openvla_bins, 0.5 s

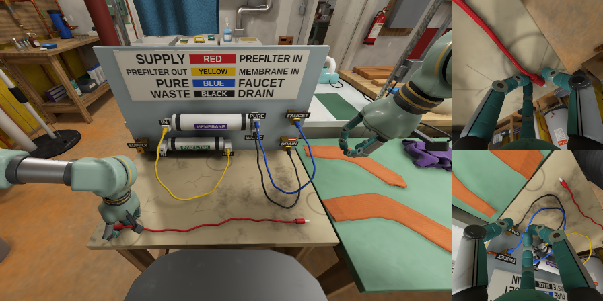R 315 -6 442, -15 54 83, -97 8 -22, 19, tips 0 -35 147, 7 4 147, -7 4 147. L -313 219 528, -28 70 65, -19 63 -76, 17, tips 0 35 147, 4 -2 146, -9 -4 147. Base. Head 0 41. Camera 527, 0 -75 -66

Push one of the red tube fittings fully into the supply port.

128 128 128 128 128 128 33 128 128 128 128 128 128 128 128 128 128 128 128 128 128 128 0 128 120 127 119 134 124 131 129 128 128 128 128 128 128
